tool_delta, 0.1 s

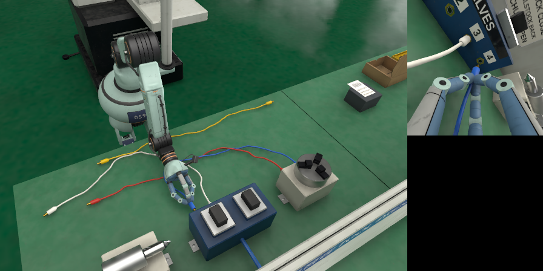R -25 903 505, 46 30 -84, -69 -47 -55, 1, tips 0 -10 146, 4 3 145, -9 6 147. Base. Camera 951, 2 74 67, 100 -3 0

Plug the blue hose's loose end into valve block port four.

R502501505497500501499t500506497i496497498m508495496 B500500500
